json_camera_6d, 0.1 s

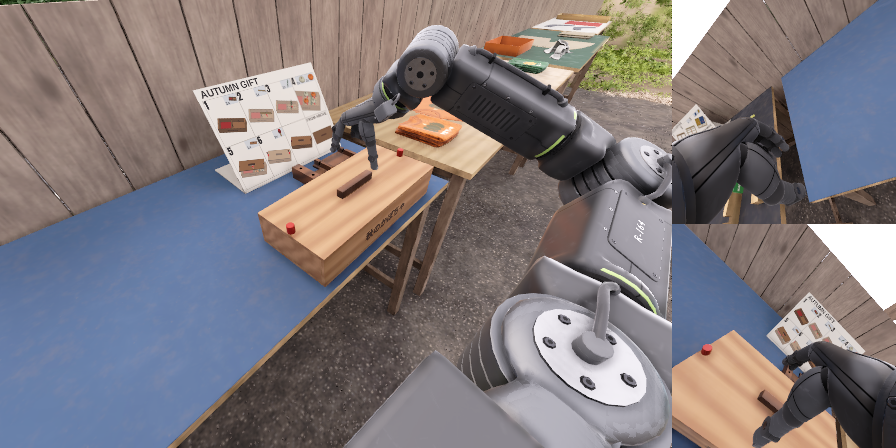R 34 -133 529, -4 71 71, -75 -49 45, 81, tips 12 -9 104, 20 86 105, 5 88 105, -9 34 55, -18 33 50. L -499 366 65, 0 73 68, 89 30 -33, 44, tips 13 -11 105, 17 -67 105, 3 -68 105, -11 -68 102, -24 -70 92. Base. Head -40 43. Camera 504, 0 -73 -68
{"right": {"position": [0.034, -0.133, 0.529], "rotation": [-0.660, 0.511, -0.551, -0.750, -0.488, 0.446], "gripper": 0.081, "thumb": [0.012, -0.009, 0.104], "index": [0.020, 0.086, 0.105], "middle": [0.005, 0.088, 0.105], "ring": [-0.009, 0.034, 0.055], "little": [-0.018, 0.033, 0.050]}, "left": {"position": [-0.499, 0.366, 0.065], "rotation": [0.447, -0.608, 0.656, 0.894, 0.305, -0.327], "gripper": 0.044, "thumb": [0.013, -0.011, 0.105], "index": [0.017, -0.067, 0.105], "middle": [0.003, -0.068, 0.105], "ring": [-0.011, -0.068, 0.102], "little": [-0.024, -0.070, 0.092]}, "base": [0.000, 0.000, 0.000], "head": [-0.701, 0.749]}

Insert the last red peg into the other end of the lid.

{"right": {"position": [0.039, -0.136, 0.530], "rotation": [-0.661, 0.512, -0.549, -0.750, -0.488, 0.447], "gripper": 0.081, "thumb": [0.012, -0.011, 0.103], "index": [0.020, 0.089, 0.104], "middle": [0.005, 0.089, 0.105], "ring": [-0.009, 0.034, 0.055], "little": [-0.018, 0.033, 0.050]}, "left": {"position": [-0.499, 0.366, 0.065], "rotation": [0.447, -0.608, 0.656, 0.894, 0.305, -0.327], "gripper": 0.045, "thumb": [0.013, -0.011, 0.105], "index": [0.017, -0.067, 0.105], "middle": [0.003, -0.068, 0.105], "ring": [-0.011, -0.068, 0.102], "little": [-0.024, -0.070, 0.092]}, "base": [0.000, 0.000, 0.000], "head": [-0.700, 0.749]}
